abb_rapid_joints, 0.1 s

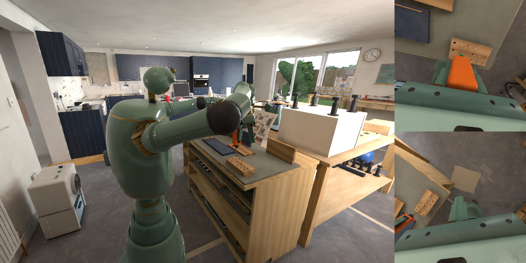R joints 127 43 -99 104 137 -116 123, 495 -222 1164, 23 -11 -97, -43 -90 0, 0. L joints 105 15 -91 71 134 -114 108, 558 71 1063, 1 -1 -100, 26 -97 1, 42. Torso joints 325. Base. Camera 142 -837 1431, 17 93 -32, 98 -18 -1
T_ROB_R: MoveAbsJ [127.3,43.1,-99.4,104.2,137.5,-116.2,123.1], vmax, fine, tool0;
T_ROB_R: g_MoveTo 0.0;
T_ROB_L: MoveAbsJ [105.5,15.3,-90.8,71.1,134.5,-113.7,108.5], vmax, fine, tool0;
T_ROB_L: g_MoveTo 41.8;
Set_torso [324.9];
Set_base [0.0,0.0,0.0];

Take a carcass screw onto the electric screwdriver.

T_ROB_R: MoveAbsJ [127.3,43.0,-99.4,104.0,137.5,-116.2,123.0], vmax, fine, tool0;
T_ROB_L: MoveAbsJ [105.0,15.2,-90.9,70.9,134.2,-113.6,108.2], vmax, fine, tool0;
T_ROB_L: g_MoveTo 31.8;
Set_base [0.0,-0.2,0.0];
